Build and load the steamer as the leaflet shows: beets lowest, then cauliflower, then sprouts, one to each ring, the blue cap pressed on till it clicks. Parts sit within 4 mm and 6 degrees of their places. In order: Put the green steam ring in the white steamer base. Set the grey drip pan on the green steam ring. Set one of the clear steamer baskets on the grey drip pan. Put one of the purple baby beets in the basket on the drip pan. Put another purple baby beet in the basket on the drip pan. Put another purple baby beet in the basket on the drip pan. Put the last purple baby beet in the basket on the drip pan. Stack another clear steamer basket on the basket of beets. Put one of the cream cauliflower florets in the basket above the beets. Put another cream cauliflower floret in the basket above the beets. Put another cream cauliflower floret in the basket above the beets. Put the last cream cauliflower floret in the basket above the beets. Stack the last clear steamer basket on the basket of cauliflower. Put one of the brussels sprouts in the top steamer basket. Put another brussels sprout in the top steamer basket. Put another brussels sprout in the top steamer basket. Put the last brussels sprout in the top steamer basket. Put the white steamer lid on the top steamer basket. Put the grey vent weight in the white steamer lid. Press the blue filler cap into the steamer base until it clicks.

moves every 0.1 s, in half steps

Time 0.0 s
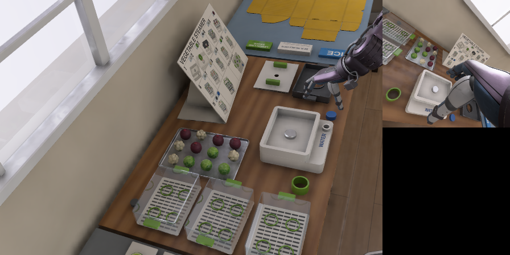C542 R567689470500600500423500563081t513490603i518589604m503590605r489590602l476588586e635624498

R499500497
hold
Ri501500500r500491501l500498501
R501500498m501500500r500464495l502480506
Ri502500500m502500500r502446473l505455497
Rr502456456l506448473
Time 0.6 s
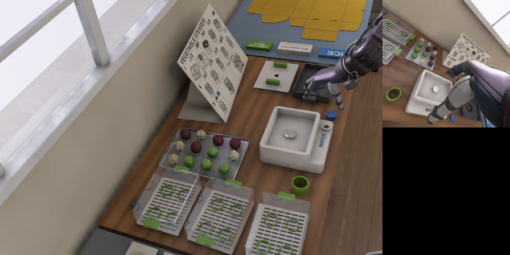C542 R567689470500600500423500563081t513490603i519589604m504590605r489567602l477576590e635624498

Rl504466460
hold
Rl500500487
Rr500500498l501500498
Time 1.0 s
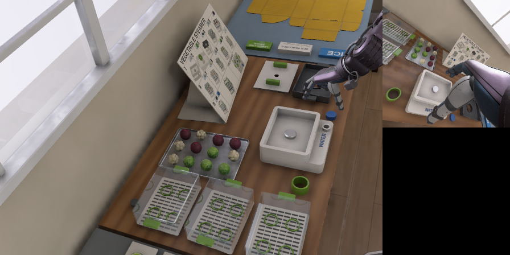C542 R568689470500600500423500563081t513489603i520589604m505590605r491533559l482532552e635624498

R499506497r500500498l500500498
R499518497e500518500
R501530498r500500498e502532501
R500530500e503534499
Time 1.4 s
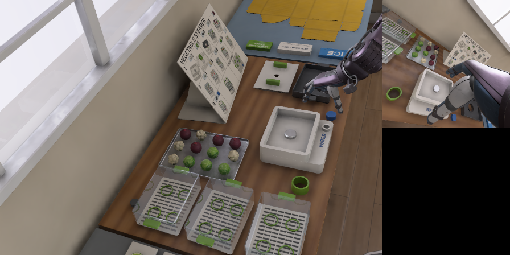C542 R568693470500600500423500563081t513489603i520589604m505590605r491533557l482533551e634628498

R500518500e502522501
Rr500500499
hold
R499500497
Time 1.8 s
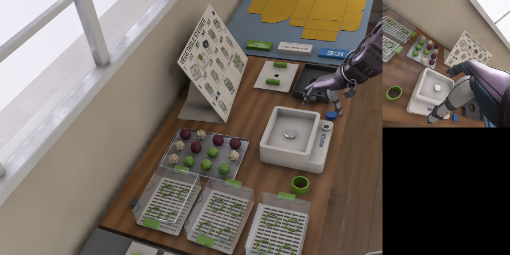C542 R568695470500600500423500563081t513489603i520589604m505590605r491533556l482532550e635630498

hold
Rt500501500i500499500m500499500
R496516494500492500500t500511501i500492501m500489500
R489542486500480500500
R482568481500466500500t500508501i500493501m500495500
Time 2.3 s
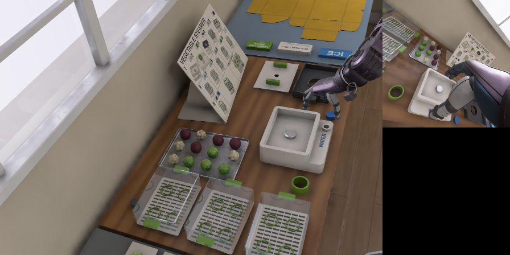C542 R567699469500600500419500558072t513498604i520582605m505581605r491533556l482532550e633632499

R476584476500456500500i500499500m500499500
R474596475500452500500i500498500m500499500e450548520
R474598474500452500500i500498500e446554518
R475600472500450500500e445562520
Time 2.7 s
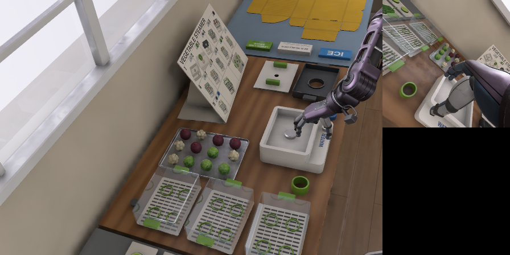C542 R561718464501600500404501529067t513500605i520579605m505580605r491533556l482532550e622642503

R473598473499450502500e448576525
R473598473499450502500e450596535
R474598474499450502500e453606536
R476590476499454502500e464602532
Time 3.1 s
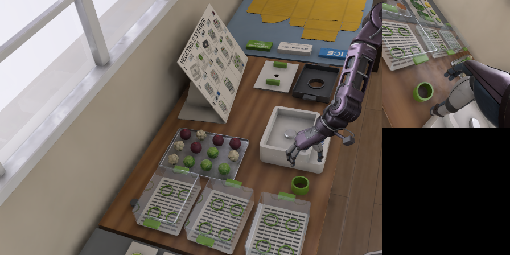C542 R556738459501600500400501493066t513500605i520579606m505579605r491533556l482532550e612660509

R480576480500462500500e474592524
R487550485502474501500e485566515
R494522493e496528509
R499504497499498502500
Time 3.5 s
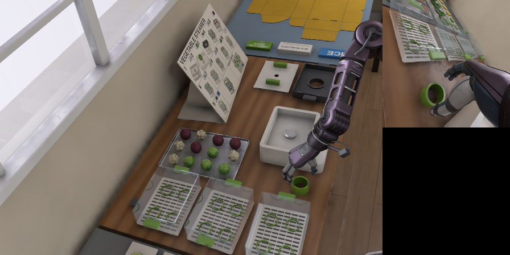C542 R553749456500600501403501474066t513500605i520579606m505579605r491533556l482532550e608673512

hold
hold
R500514500
R500536500
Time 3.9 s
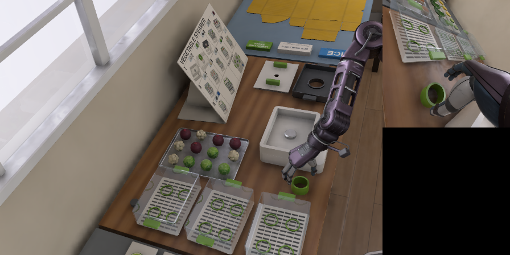C542 R553750456500600500403500474066t513500605i520579606m505579605r491533556l482532550e608674512

R500546500
R500546500e497558512
R501532498e500550511
hold
